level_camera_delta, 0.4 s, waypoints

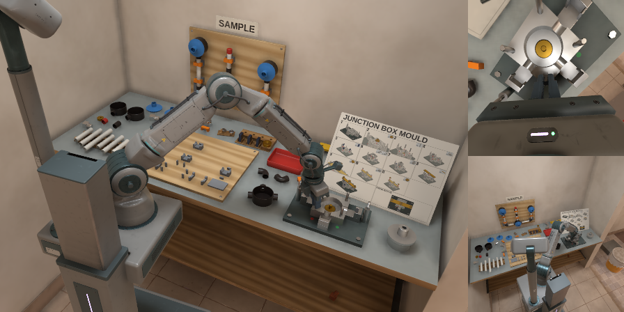R 326 952 1055, 23 97 7, 34 -1 -94, 9. Base. Camera 1868, 2 58 81, 100 -4 0

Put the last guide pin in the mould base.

R500500500500500500515 B500500500
